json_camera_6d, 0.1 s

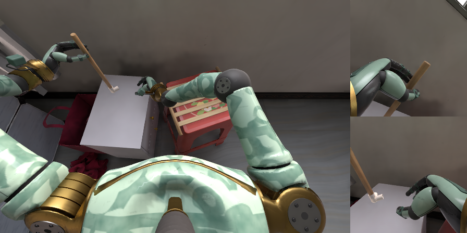R -156 -118 590, -79 19 59, 8 -91 40, 19, tips 13 17 104, 13 61 105, 5 36 62. L -293 -210 449, 92 -22 32, 34 86 -38, 25, tips 12 -20 104, 18 -57 105, 4 -58 105. Head 0 66. Camera 964, 0 -40 -92
{"right": {"position": [-0.156, -0.118, 0.590], "rotation": [-0.613, -0.364, -0.701, 0.083, -0.912, 0.402], "gripper": 0.019, "thumb": [0.013, 0.017, 0.104], "index": [0.013, 0.061, 0.105], "middle": [0.005, 0.036, 0.062]}, "left": {"position": [-0.293, -0.210, 0.449], "rotation": [0.193, -0.459, -0.867, 0.342, 0.860, -0.379], "gripper": 0.025, "thumb": [0.012, -0.020, 0.104], "index": [0.018, -0.057, 0.105], "middle": [0.004, -0.058, 0.105]}, "head": [0.000, 1.152]}

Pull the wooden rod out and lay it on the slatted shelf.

{"right": {"position": [-0.156, -0.118, 0.590], "rotation": [-0.613, -0.364, -0.701, 0.083, -0.912, 0.402], "gripper": 0.019, "thumb": [0.013, 0.017, 0.104], "index": [0.012, 0.061, 0.105], "middle": [0.006, 0.036, 0.062]}, "left": {"position": [-0.294, -0.210, 0.449], "rotation": [0.193, -0.459, -0.867, 0.342, 0.860, -0.379], "gripper": 0.019, "thumb": [0.012, -0.023, 0.104], "index": [0.018, -0.052, 0.105], "middle": [0.004, -0.054, 0.105]}, "head": [0.000, 1.152]}
